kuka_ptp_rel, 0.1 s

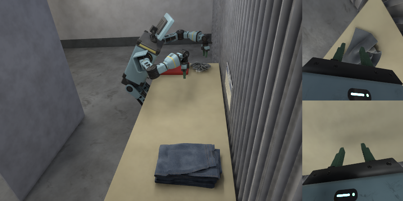R joints 132 68 -84 109 99 -104 41, 461 -375 208, 1 -1 -100, -1 100 -1, 50. L joints 129 36 -102 64 99 -87 -124, 642 315 115, 0 1 -100, 49 -87 -1, 44. Torso joints 367. Base. Camera 612 -2171 1127, -22 81 -54, 97 20 -10

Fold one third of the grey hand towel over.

R: PTP_REL {A1 0.00, A2 -0.03, A3 0.00, A4 -0.06, A5 -0.01, A6 -0.01, A7 -0.02}
L: PTP_REL {A1 -0.98, A2 -1.08, A3 0.38, A4 -2.44, A5 -0.18, A6 -0.01, A7 -5.15}
